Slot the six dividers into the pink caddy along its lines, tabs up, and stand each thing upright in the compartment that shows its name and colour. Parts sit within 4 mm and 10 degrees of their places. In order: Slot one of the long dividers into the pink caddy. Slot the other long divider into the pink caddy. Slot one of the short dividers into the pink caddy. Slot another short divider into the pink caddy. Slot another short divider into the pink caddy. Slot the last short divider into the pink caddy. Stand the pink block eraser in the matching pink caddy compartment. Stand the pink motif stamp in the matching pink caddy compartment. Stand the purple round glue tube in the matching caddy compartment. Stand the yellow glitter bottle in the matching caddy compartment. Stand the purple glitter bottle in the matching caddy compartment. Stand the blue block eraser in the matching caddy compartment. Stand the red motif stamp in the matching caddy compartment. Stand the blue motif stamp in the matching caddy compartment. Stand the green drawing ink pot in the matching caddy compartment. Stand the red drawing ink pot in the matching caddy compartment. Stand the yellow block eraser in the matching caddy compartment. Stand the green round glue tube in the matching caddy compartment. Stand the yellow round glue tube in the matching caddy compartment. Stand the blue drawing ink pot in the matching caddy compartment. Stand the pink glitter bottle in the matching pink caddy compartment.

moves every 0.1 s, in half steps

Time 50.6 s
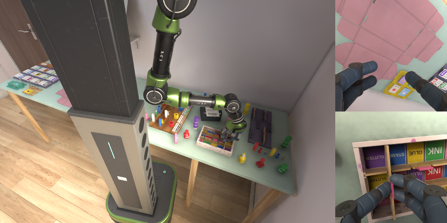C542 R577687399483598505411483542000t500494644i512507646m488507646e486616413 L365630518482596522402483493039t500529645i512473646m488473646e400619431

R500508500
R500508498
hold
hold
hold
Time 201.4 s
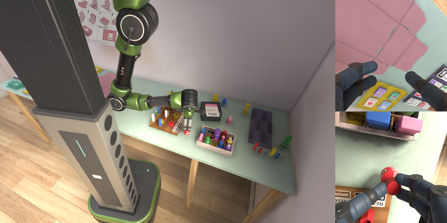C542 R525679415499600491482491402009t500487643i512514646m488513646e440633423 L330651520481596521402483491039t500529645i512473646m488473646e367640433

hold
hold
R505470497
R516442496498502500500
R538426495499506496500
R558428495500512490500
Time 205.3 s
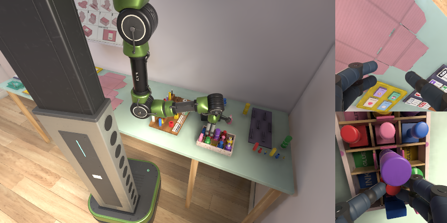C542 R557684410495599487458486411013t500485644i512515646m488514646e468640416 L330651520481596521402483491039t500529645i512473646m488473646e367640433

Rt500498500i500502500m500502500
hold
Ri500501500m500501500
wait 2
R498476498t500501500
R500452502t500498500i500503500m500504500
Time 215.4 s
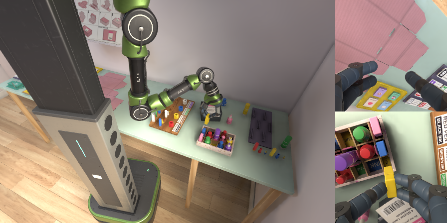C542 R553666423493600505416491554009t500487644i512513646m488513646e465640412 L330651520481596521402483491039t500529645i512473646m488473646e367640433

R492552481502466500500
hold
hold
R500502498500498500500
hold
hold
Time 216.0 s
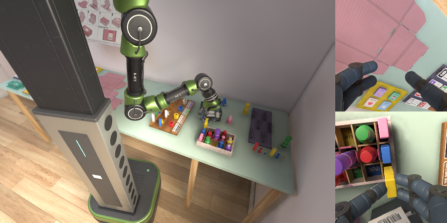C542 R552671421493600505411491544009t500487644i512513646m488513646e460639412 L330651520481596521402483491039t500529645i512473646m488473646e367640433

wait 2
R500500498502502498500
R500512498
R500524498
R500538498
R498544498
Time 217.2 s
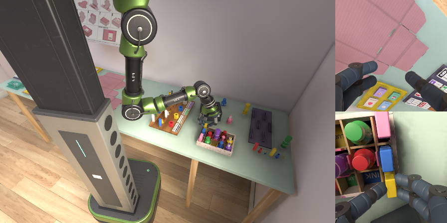C542 R552682421494600506411492545009t500487644i512513646m488513646e457639411 L330651520481596521402483491039t500529645i512473646m488473646e367640433

hold
hold
hold
Rt500506498i500494498m500495498
Rt500501500i500500501m500499500
Rt500499500i500502500m500502500
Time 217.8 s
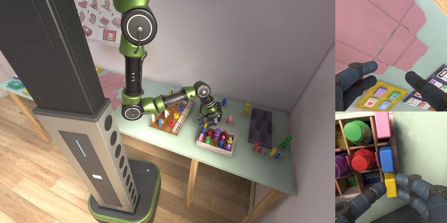C542 R552682421494600506411492545011t500486645i512514647m488514646e456638411 L330651520481596521402483491039t500529645i512473646m488473646e367640433

Rt500498500i500502500m500503500
Ri500501499
Rm500501500
hold
hold
R500496498
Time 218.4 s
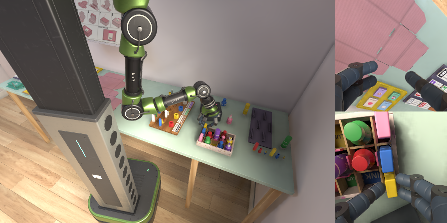C542 R552682421494600506411492545015t500484645i512515646m488516646e456638411 L330651520481596521402483491039t500529645i512473646m488473646e367640433

R502478498
R505456497t500496500i500504500m500503500
R526436490503508497500t500491500i500509500m500508500
R555430479507516496500t500491501i500509501
R589440466511526493500i500507501m500506501
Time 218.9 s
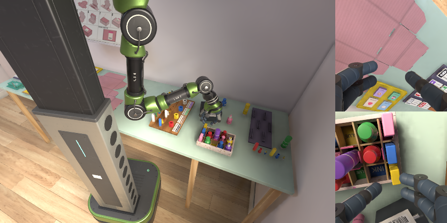C542 R556673420495600508413492548028t500477645i512522646m488522646e461639413 L330651520481596521402483491039t500529645i512473646m488473646e367640433

R617456457514534491500
R633474451516538488500t500498500m500502500
R640486448515538486500
R642490447513536485500
R642492447512534483500
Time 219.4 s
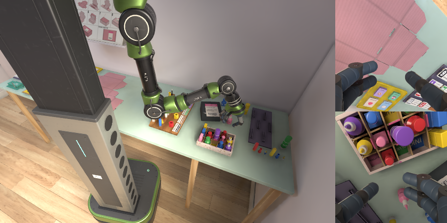C542 R583667411506598518427492568034t500473645i512525647m488525646e485640414 L331651520481596521402483491039t500529645i512473646m488473646e367640433

R640494448512534483500
R640496448512532481500
R640496450512532481500
R640494450510532479500
R640494450510530479500
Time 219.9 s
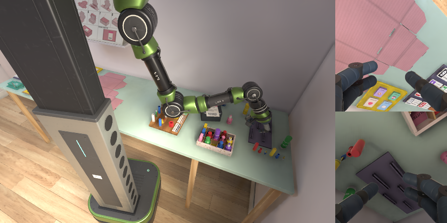C542 R613667400523595523444493582035t500473645i512525647m488525646e508634411 L331651520481596521402483491039t500529645i512473646m488473646e367640433

R641496452510530479500
R639504454508528480500
R636514459508526480500
R617526471505522485500
R591536485503516487500
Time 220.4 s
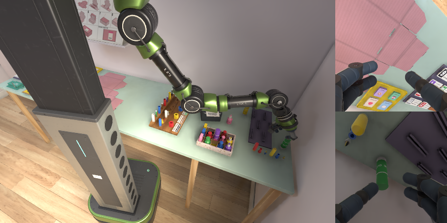C542 R643668391539589523460494592035t500473645i512525647m488525646e528623407 L331651520481596521402483491039t500529645i512473646m488473646e367640433

R554530496
R525518501
hold
hold
R498498500
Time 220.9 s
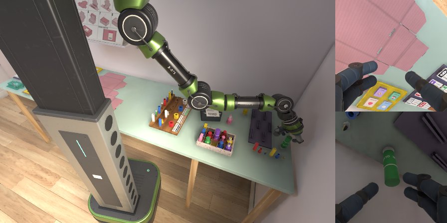C542 R650672391543588522464495593035t500473645i512525647m488525646e534619406 L331651520481596521402483491039t500529645i512473646m488473646e367640433

hold
R502504502
R507514503
R509522504
R509526504
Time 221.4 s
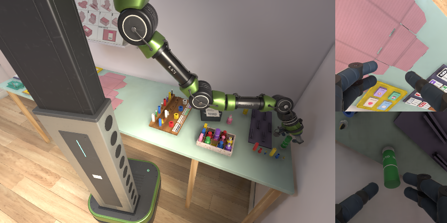C542 R651674391543588522463495593035t500473645i512525647m488525646e535618407 L331651520481596521402483491039t500529645i512473646m488473646e367640433

R507520503
R504510501
hold
hold
Rt500505500i500495500m500496500
hold
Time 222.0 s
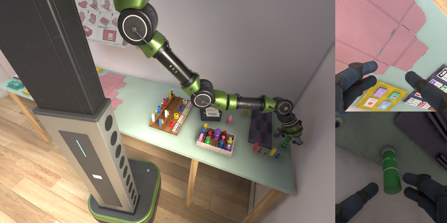C542 R652677392543588522463495593033t500474645i512524647m488525646e537617407 L331651520481596521402483491039t500529645i512473646m488473646e367640433

Ri500495500m500496500
Rt500505500i500495500m500496500
Rm500496500
Rt500502499i500497499m500498499
Rt500510496i500491497m500492498
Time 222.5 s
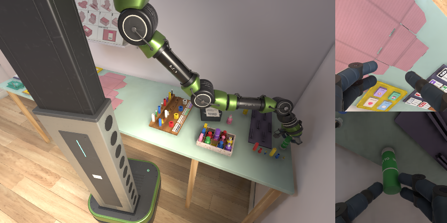C542 R652677392543588522463495593021t500480645i512518647m488519646e537617407 L331651520481596521402483491039t500529645i512473646m488473646e367640433

Rt500516493i500486495m500488496
R493492497t500518493i500485495m500486496
R488478494m500487495
R482468492
R479460488t500514495
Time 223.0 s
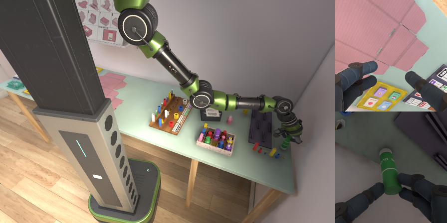C542 R651676391543588522464495593017t500483644i512517646m488518646e535618407 L331651520481596521402483491039t500529645i512473646m488473646e367640433

R481466490t500513495i500487495m500488496
Ri500488495m500489496
Rt500512495
Rt500512496i500489496m500490497
hold
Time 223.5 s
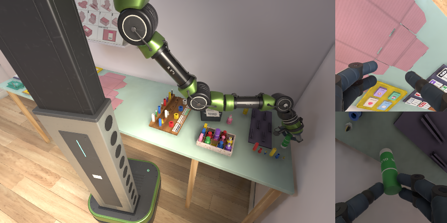C542 R649671390543588522464495593017t500483644i512516646m488518646e533620406 L331651520481596521402483491039t500529645i512473646m488473646e367640433

hold
R473474498500498500500t500512496
R445452500500496500500t500511496i500490496
R408440509502490500500m500491496
R382442521502484502500t500510497m500491497
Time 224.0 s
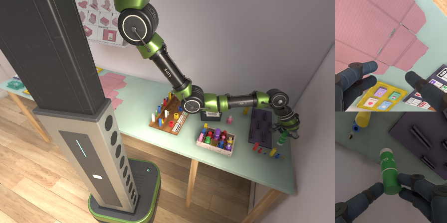C542 R640664391542587523461495592017t500483644i512516646m488517646e526625407 L331651520481596521402483491039t500529645i512473646m488473646e367640433

R363454531504478501500
R355464537502476502500
R352472542505474503500t500511496i500491497m500492497
R352474546503474503500
R352474546505472503500
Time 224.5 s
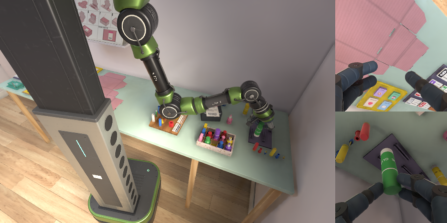C542 R610657399537587532446493584017t500482645i512516646m488517646e503636410 L331651520481596521402483491039t500529645i512473646m488473646e367640433

R351476546503472503500t500510496
R351478546503472503500
R352484546503470503500
R358504545503470503500
R370526542505472503500
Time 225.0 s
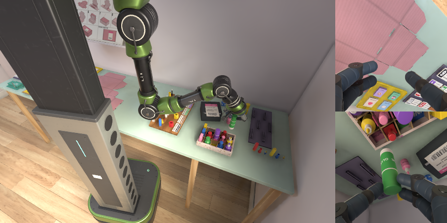C542 R580654409528588539430491571017t500482644i512516646m488517646e478640414 L331651520481596521402483491039t500529645i512473646m488473646e367640433

R400554531502478502500
R435568519502484502500
R467556509t500511496i500490496m500491496
R486532503
hold
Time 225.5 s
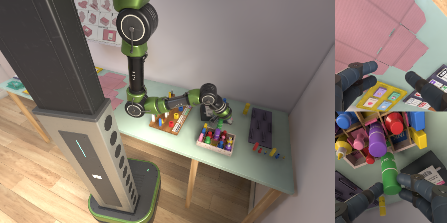C542 R569664413524587543424489564017t500482644i512516646m488517645e462639417 L330651520481596521402483491039t500529645i512473646m488473646e367640433

Rt500512496m500490497
Ri500489496
Rm500489497
R500500498498500500500
R500500500496500499500
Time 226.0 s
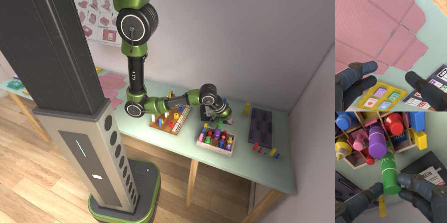C542 R569665413524588542424489564017t500482644i512516646m488517646e462639417 L330651520481596521402483491039t500529645i512473646m488473646e367640433

R500506500
R500518500496500499500t500507498i500494498m500494498
R500532498t500506498
R500544498m500495498
R498544498
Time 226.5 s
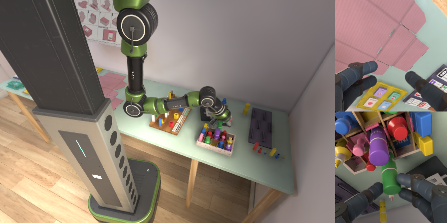C542 R569670413524588540424491565018t500482645i512516646m488517646e460639417 L330651520481596521402483491039t500529645i512473646m488473646e367640433

R498538498
R500526498
R500518498
R500510498
hold
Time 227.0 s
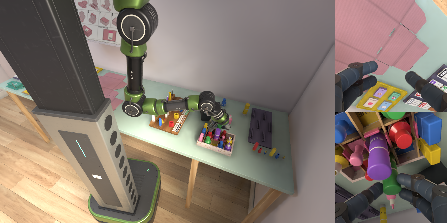C542 R569675413524588540424491565018t500482645i512516646m488517646e459639418 L330651520481596521402483491039t500529645i512473646m488473646e367640433

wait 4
R502502500
hold
hold
R500502498t500508498i500493498m500493498
Rt500510497i500492497m500492497
Rt500511496i500491497m500490497
Ri500490497
Rt500506498i500495498m500495498
Rt500499500i500499500m500501500
Rt500498500i500502500m500502500
Rt500497500i500503500m500503500
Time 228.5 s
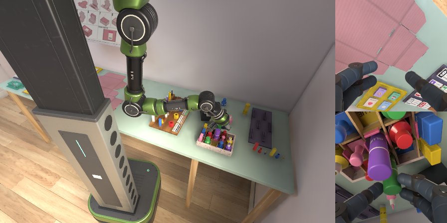C542 R569675413524588540424491565020t500481645i512517646m488519646e459639418 L330651520481596521402483491039t500529645i512473646m488473646e367640433

hold
hold
Ri500502500
Rt500499500i500502500
hold
Rt500498501m500501501
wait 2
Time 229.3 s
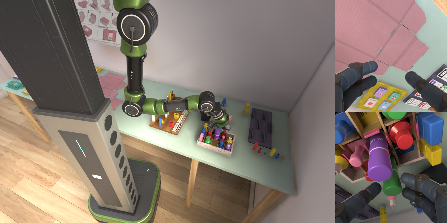C542 R569676413524588540424491565028t500477645i512521646m488522647e459639418 L330651520481596521402483491039t500529645i512473646m488473646e367640433

R500478498
R502456502t500496500i500504500m500503500
R515442511498496500500
R533444527493492504500t500497500m500503500
R563456551488486509500
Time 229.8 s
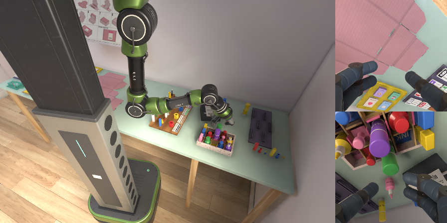C542 R572667416522590539423492563034t500473646i512525646m488525647e462640416 L330651520481596521402483491039t500529645i512473646m488473646e367640433

R590470572482482512500
R608484586479478515500
R615492593477478516500
R616496597476480514500
R614496597476482514500
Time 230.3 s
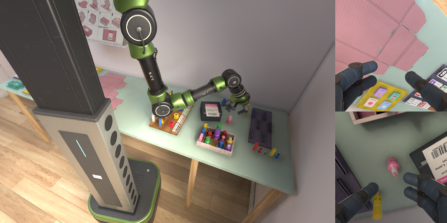C542 R594665434507596526415492552035t500473646i512525646m488525647e491639416 L331651520481596521402483491039t500529645i512473646m488473646e367640433

R614496597474484512500
R614498597474484512500
R612506596474486510500
R609516592476488510500
R587532575481490506500
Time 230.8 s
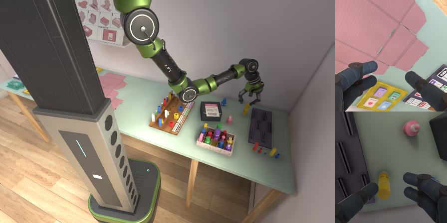C542 R618667453496600508411493544035t500473646i512525646m488525647e521627429 L331651520481596521402483491039t500529645i512473646m488473646e367640433

R564540555486494503500
R533534529492496502500
hold
R502506502
hold
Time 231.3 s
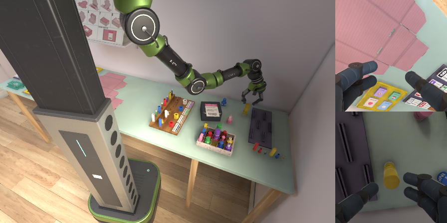C542 R624672459494600503410494542035t500473646i512525646m488525647e530620435 L331651520481596521402483491039t500529645i512473646m488473646e367640433

hold
hold
R497510497
R497520497
R497526497
R499522496
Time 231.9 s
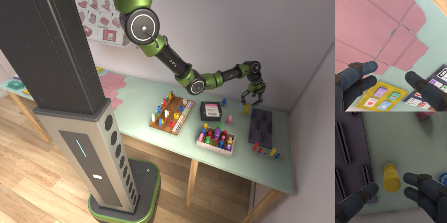C542 R624675459494600503410494542035t500473646i512525646m488525647e530620435 L331651520481596521402483491039t500529645i512473646m488473646e367640433

R500514498
R498506498
hold
Rt500504500i500496500m500495500
Rt500505500i500495500
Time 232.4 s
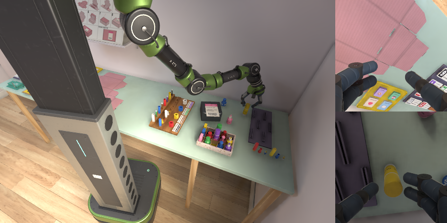C542 R624677458494600503410494542034t500474646i512525646m488525647e530620435 L331651520481596521402483491039t500529645i512473646m488473646e367640433

Rt500505500m500495500
Rt500505500i500495500m500495500
Rt500501500i500499500m500499500
Rt500508497i500494498m500493498
Rt500502500i500498500m500498500
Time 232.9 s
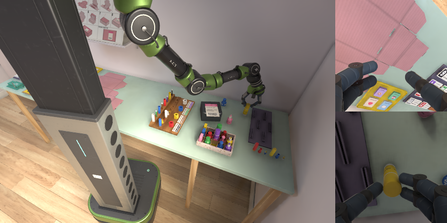C542 R624677458495600503410494542021t500481645i512519646m488519647e530620435 L331651520481596521402483491039t500529645i512473646m488473646e367640433

Rt500506498i500496499m500495498
Rt500512496i500491498m500490497
Rt500516493i500488496m500487495
R498496498t500513494i500490496m500488496
R498482498t500512496i500490497
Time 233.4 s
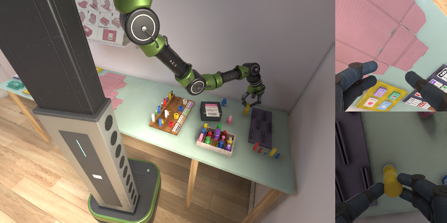C542 R624677458495600503410494542016t500484644i512517646m488517646e530620435 L331651520481596521402483491039t500529645i512473646m488473646e367640433

R498468498t500510497i500491497m500489497
R498458498t500506498i500494498m500493498
R498456498i500495498
R498468498t500506498m500494498
Ri500496498
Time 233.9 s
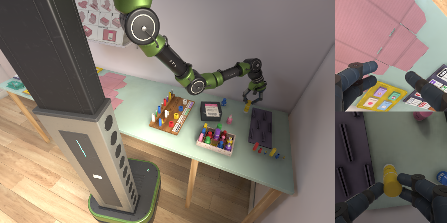C542 R624670458495600503410494542017t500483645i512517646m488517646e530620435 L331651520481596521402483491039t500529645i512473646m488473646e367640433

R498492498i500496499m500495498
hold
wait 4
R498496498
hold
hold
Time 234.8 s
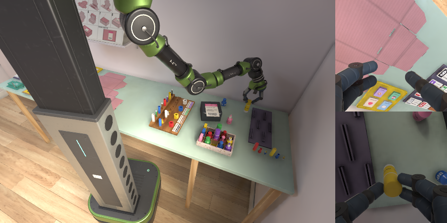C542 R624670458495600503410494542018t500483645i512517646m488517646e530620435 L331651520481596521402483491039t500529645i512473646m488473646e367640433

R485468487
R471442474
R447424446500502500500
R423426425i500494498m500493498
R407436408498504502500t500508498i500493498m500492498
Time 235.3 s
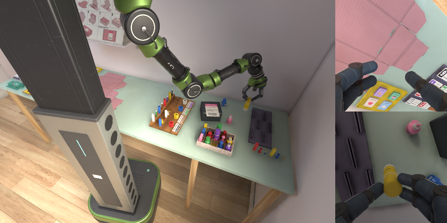C542 R618659452495600503410494543017t500483645i512517646m488517646e525624431 L331651520481596521402483491039t500529645i512473646m488473646e367640433

R397446400498504502500t500509497i500492497m500491497
R394454397498506502500
R394456395498506502500i500493498m500492497
R392458395499508504500t500508497i500494498m500493497
R392458393499510504500t500507498i500495498m500493498
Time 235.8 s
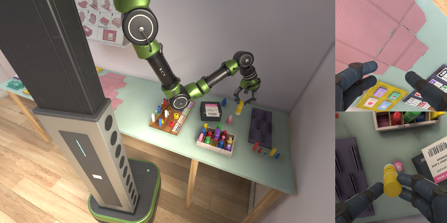C542 R596649431494600503412494547017t500483645i512517646m488517646e510633422 L331651520481596521402483491039t500529645i512473646m488473646e367640433

R392458393499512504500m500494498
R394460393498514502500
R394464393498516502500
R394474393498518502500
R399500400499520504500
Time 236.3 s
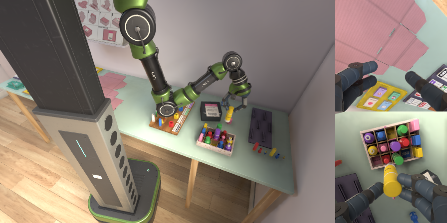C542 R575642409494600503417493555017t500482645i512517646m488517646e496638415 L331651520481596521402483491039t500529645i512473646m488473646e367640433

R410536410499520504500
R431580432498516502500
R453610455498512502500t500506498i500496499m500495498
R474612477t500504499i500497499m500496499
R488596491t500505498i500496499
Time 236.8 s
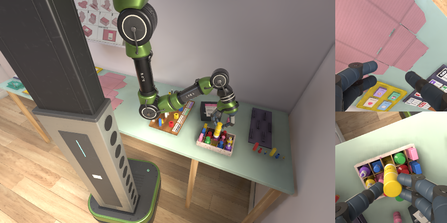C542 R561657396492600504424492564017t500482645i512517646m488517646e477640414 L330651520481596521402483491039t500529645i512473646m488473646e367640433

R495562495t500506498i500495499m500494499
Rt500507498m500493498
R500510498t500504499i500496499m500495499
hold
Ri500497499m500496499
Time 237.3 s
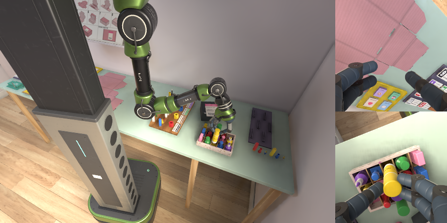C542 R561665395492600503424492564018t500482645i512517646m488517647e473640415 L331651520481596521402483491039t500529645i512473646m488473646e367640433

Rt500503499i500498499m500497499
hold
hold
R502500498
hold
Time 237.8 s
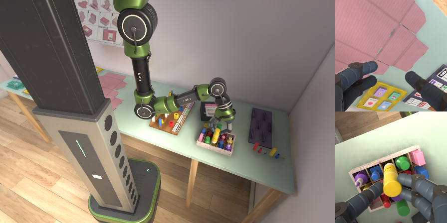C542 R561665395492600503424492564018t500482645i512517646m488517647e473640415 L330651520481596521402483491039t500529645i512473646m488473646e367640433

hold
hold
hold
R498498500501500496500
R498500500503500493500
R498512500
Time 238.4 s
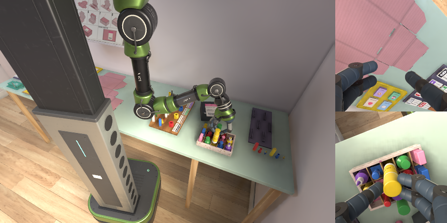C542 R561665396494600504424493564018t500482645i512517646m488517647e472640415 L331651520481596521402483491039t500529645i512473646m488473646e367640433

R498524498
R500538498
R500544498
R500542498
R500532498
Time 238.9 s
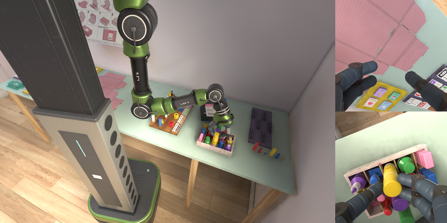C542 R561673396495600504424493564018t500482645i512517646m488517647e469640415 L331651520481596521402483491039t500529645i512473646m488473646e367640433

R500522500
R500512500
hold
R498502498
hold
